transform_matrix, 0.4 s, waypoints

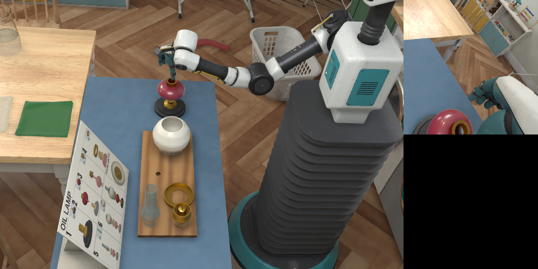R 610 -250 998, 0 0 -100, 45 -89 0, 83, tips 15 -3 124, 21 93 126, 4 96 125, -13 96 122, -28 98 105. Base. Camera 645 1137 2121, -10 -68 -73, -99 5 9
matrix: 0.892 0.452 -0.004 0.610 0.452 -0.892 0.001 -0.250 -0.003 -0.003 -1.000 0.998; gripper: 0.083; thumb: 0.015 -0.003 0.124; index: 0.021 0.093 0.126; middle: 0.004 0.096 0.125; ring: -0.013 0.096 0.122; little: -0.028 0.098 0.105
base: 0.000 0.000 0.000

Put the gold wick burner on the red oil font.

matrix: 0.583 0.812 -0.008 0.626 0.812 -0.583 -0.001 -0.220 -0.005 -0.006 -1.000 1.018; gripper: 0.075; thumb: 0.015 0.001 0.124; index: 0.021 0.090 0.126; middle: 0.004 0.090 0.125; ring: -0.013 0.091 0.122; little: -0.028 0.095 0.107
